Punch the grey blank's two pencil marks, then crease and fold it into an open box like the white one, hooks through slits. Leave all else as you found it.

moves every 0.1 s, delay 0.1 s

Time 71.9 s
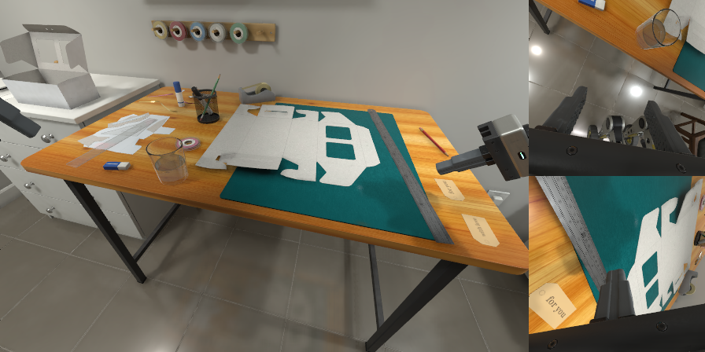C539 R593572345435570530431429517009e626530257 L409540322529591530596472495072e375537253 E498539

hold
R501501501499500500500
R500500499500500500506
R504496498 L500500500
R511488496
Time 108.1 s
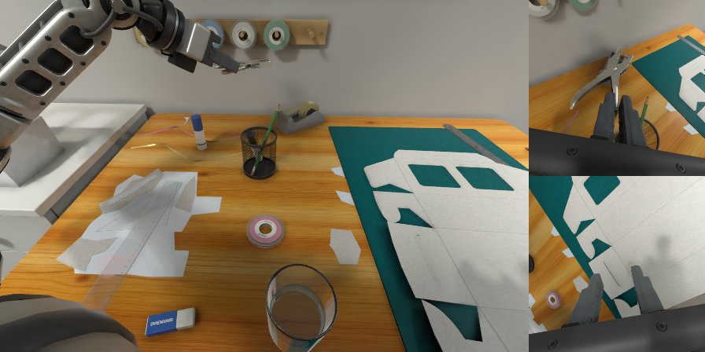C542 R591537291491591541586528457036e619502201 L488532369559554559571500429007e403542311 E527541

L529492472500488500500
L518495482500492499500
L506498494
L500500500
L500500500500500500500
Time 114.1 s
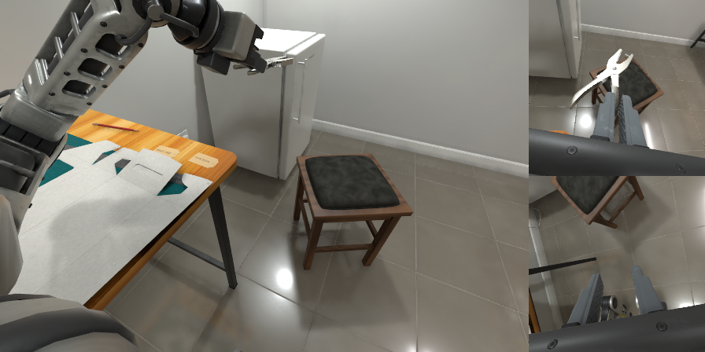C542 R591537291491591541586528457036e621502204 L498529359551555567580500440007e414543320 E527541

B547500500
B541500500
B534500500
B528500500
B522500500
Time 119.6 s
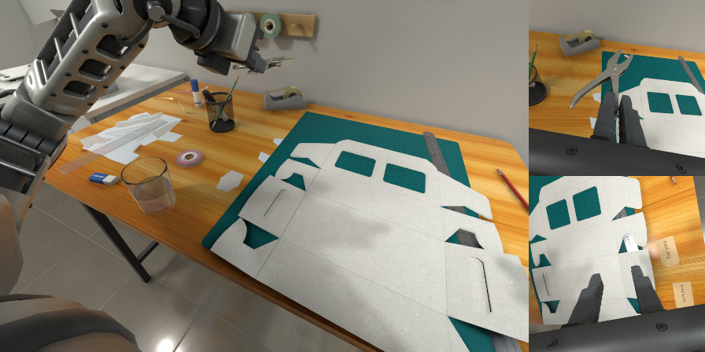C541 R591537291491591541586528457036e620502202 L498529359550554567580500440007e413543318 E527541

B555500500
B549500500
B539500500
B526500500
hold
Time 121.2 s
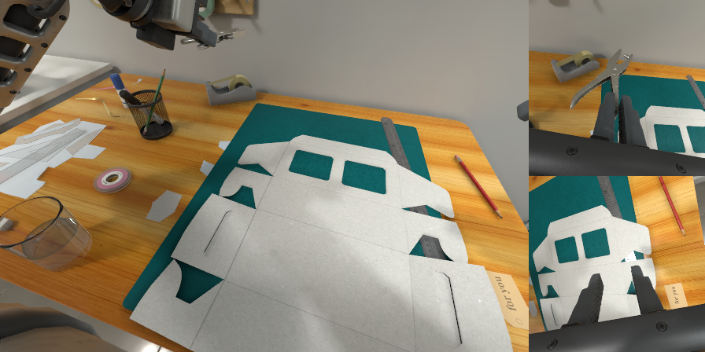C549 R571534315480591537594528482036e622499236 L463526356530555578593500464007e392540293 E512549

E442528
hold
hold
hold
hold
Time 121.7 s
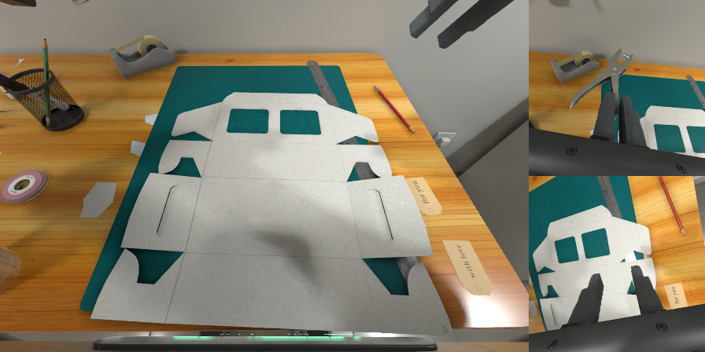C555 R553532329473591532596528501036e618497262 L439524347514555583599500483007e382538272 E500554

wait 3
Le496490495
Le492481490
Le491479488
Le492482489
Le493482490
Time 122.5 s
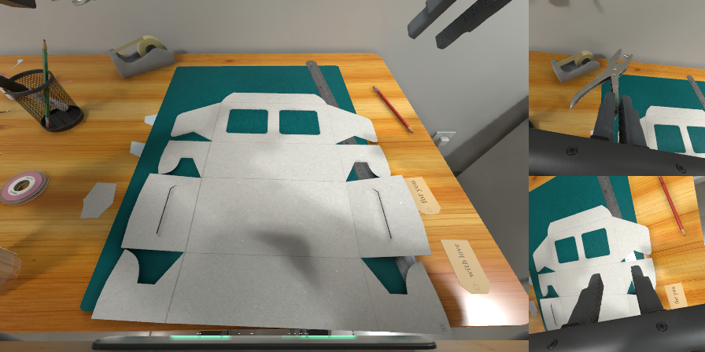C555 R553532329473591532596528501036e618498262 L439525347514555583599500483007e378530267 E500554

Le494483491
Re500499500 Le496483491
Le497485492
Le498486493
Le498484492
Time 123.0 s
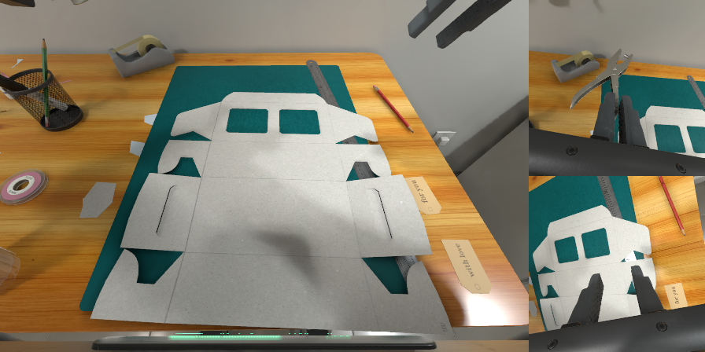C555 R553532329473591532596528501036e618497262 L439524347514554583599500483007e376521263 E500554

Le498485492
Le499488494
Le499488494
Le500489495
hold
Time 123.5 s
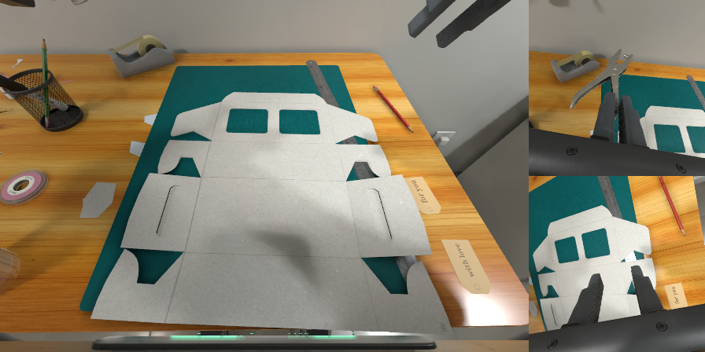C555 R553532329473591532596528501036e618497262 L439524347514554583599500483007e376514259 E500554

hold
hold
R505511486490492509500 L511512519498493501500
R510523471481483519500 L523524538497486502500e528485551
R514531467478482526500 L529533544497484502500e537488557
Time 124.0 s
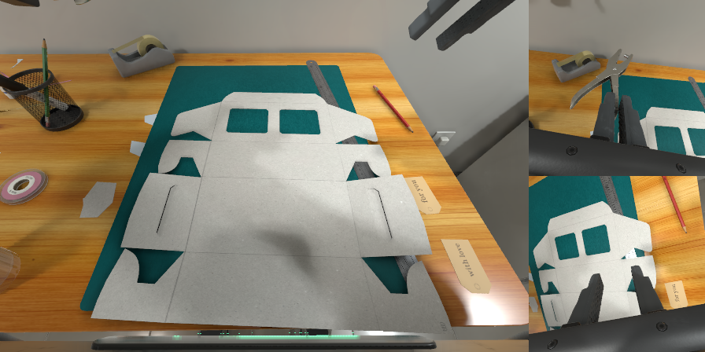C555 R554535325463591521593537506036e622504260 L442528353508556582600500490007e382511271 E500554

R513532465479485528500 L525537539498484501500e540496552
R513534466481490528500 L522542536500484501500
R514538468484493527500 L521545534501485501500
R515540470488496523500 L520548531502486500500
R513538474491499518500 L518549528504487499500
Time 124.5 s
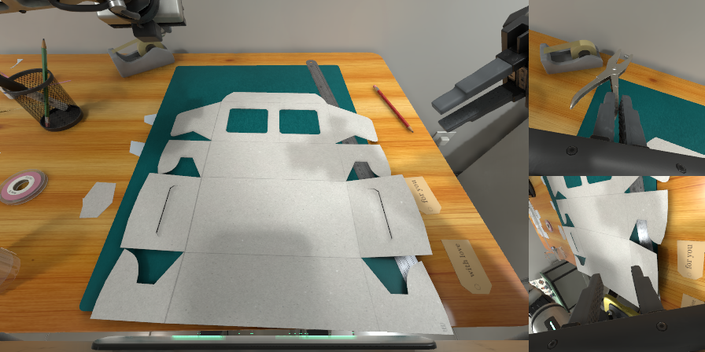C555 R561554306422560481561579503036e629522247 L454550373483558580598502519007e403515295 E500554

R508524485495500510500 L515547522504489499500e535523523
R503508495 L510544515503492499500e528521516
L505539508
R500500500500500500500 L502535502
L501527500
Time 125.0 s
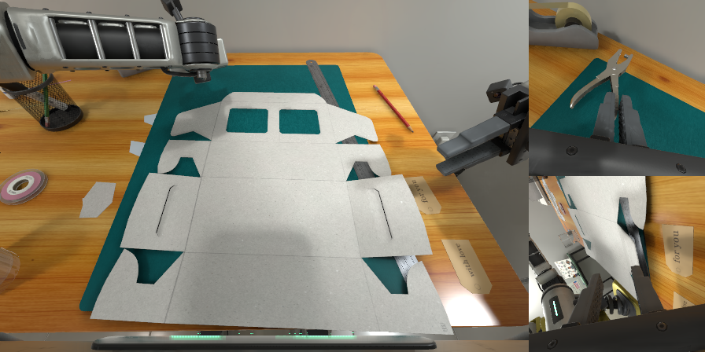C555 R564562301415548478550587498036e629525244 L460573382472555579594500534007e416526302 E500554

L500520500500500500510
L500511499500500500504
L500504499500500500504
hold
hold
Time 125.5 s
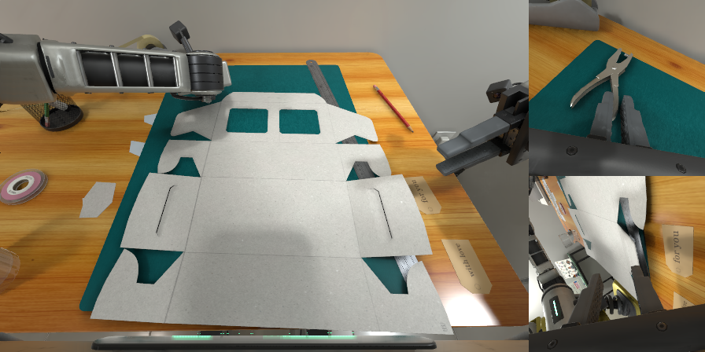C555 R564562301415548478550587498036e629525244 L460580382472554579594500533022e416529302 E500554

hold
L500498500
L501487497
L503473492
L506460484e494476497
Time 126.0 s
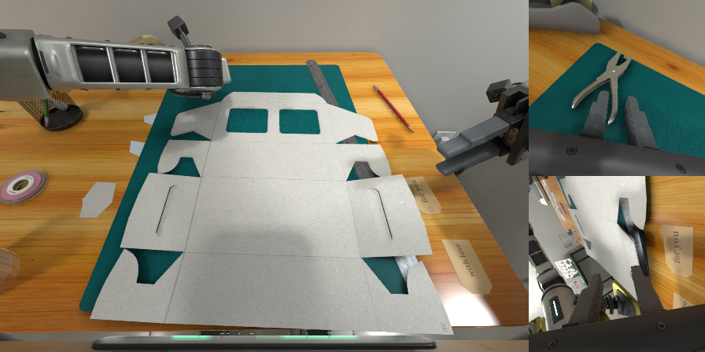C555 R564562301415548478550587498036e629525244 L460575380472554579594500533022e415527302 E500554

L508457478
L506472484
L501490494
hold
hold
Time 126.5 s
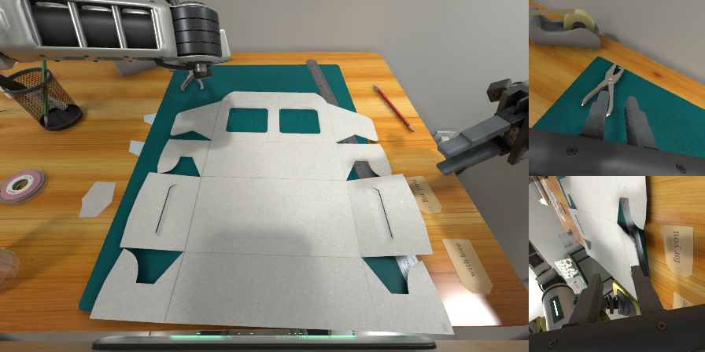C555 R564562301415548478550587498036e629525244 L462562374472555579594500533022e413519301 E500554

R495514498501500500500
R490526497502500500500
R487526497
R487520498501500499500
R487511498
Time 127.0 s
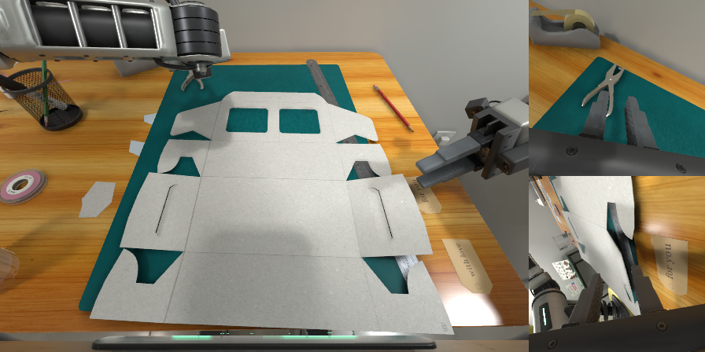C555 R559572300416549478550587500036e629525246 L463562374472555579594500534022e413519301 E500554

R487504500501500500500
R487500501
R487499501500500500497
R491497500500500498500
R496496500500500497490
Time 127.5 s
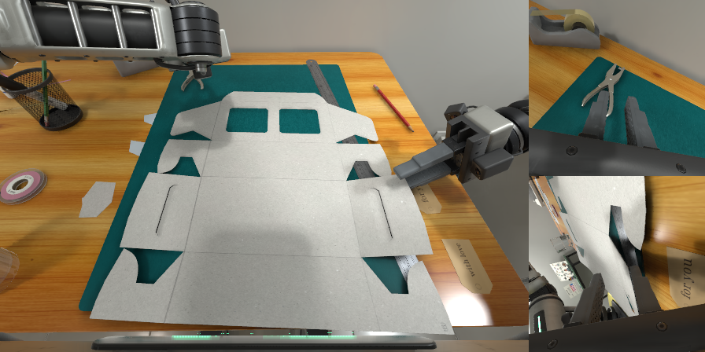C555 R553573300416550478551586501033e629525249 L463562374472555579594500534022e413519301 E500554

R498496501500501497500
R499497500500500497488
R499497500500500497500
R499497500500500496489
R499498500500500496500
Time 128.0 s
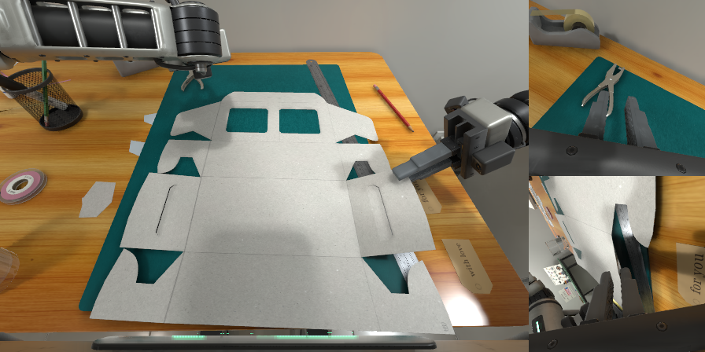C555 R552571300419555479557582500000e629524249 L463562374472555579594500533022e413519301 E500554

R499499500500500497500
hold
hold
hold
R502498499502500500500 L493500492484495500500
R504496499504499500500 L486500482468490498500
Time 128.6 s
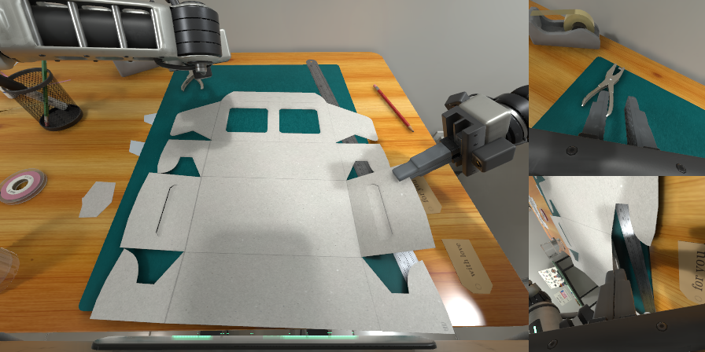C555 R552571300421558479559581501000e629524249 L462563373471557577594501534022e414518301 E500554

R505495499505499500500 L486499477461493494500
R505496500505499500500 L488500477461498489512
R505496500505499500500 L490500477463502484500
R505496499504499500500 L492500477465506480500
R505496499504498500500 L494500478469509476500
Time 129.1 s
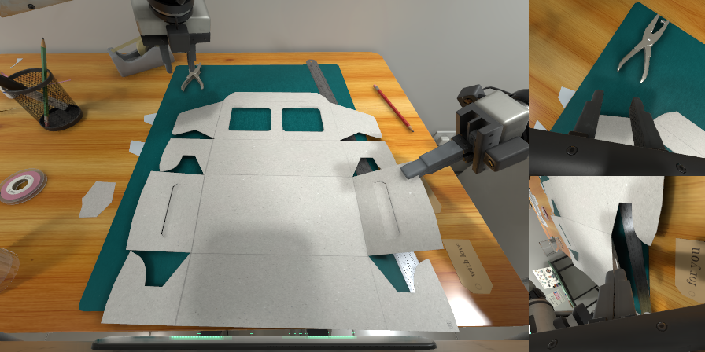C555 R554568300421559483559580509000e629525245 L455562361483597519593509534034e413517300 E500554

R504495499505498500500 L495499480473511473500
R504495499505499500500 L495498481477513469500
R505496499505499500500 L496497482482514466503
R505496499505499500500 L497497484487513464500
R505496499505499500500 L496497485491512463500
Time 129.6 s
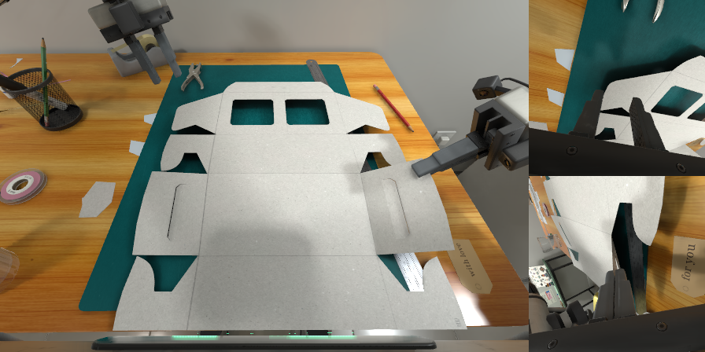C555 R557566299422561486558579517000e630526241 L453561351537589474593466515037e407526298 E500554

R504496499505499500500 L496496486496511462500
R504496499505499500500 L496496488499509463500
R503497500 L497497493500505477500
L499499498
hold
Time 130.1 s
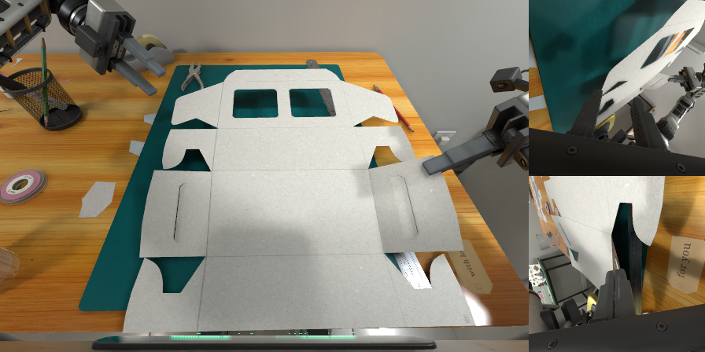C555 R559564299422561489558578523000e630526238 L451559345574555461561421505037e404536295 E500554

L500501500500500500500
hold
L500500500502500500500
L502499498509500501500
L504500495515500501500
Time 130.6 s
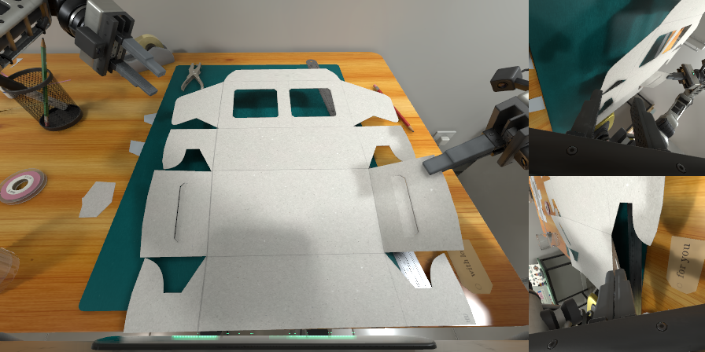C555 R559564299422561489558578523000e630526238 L451559345574556463561421503037e401536293 E500554

L506510495512500500500
L508521496
L510522497501500500500
L511516498
L512509499
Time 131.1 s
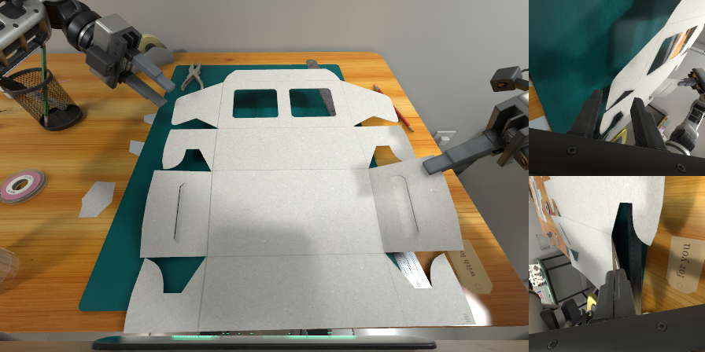C555 R559564299422561489558578523000e630526238 L455566343574561471562422492037e397540289 E500554

L512503500
L513500500
L513499500500500500497
L508494500
L504488499500500501490
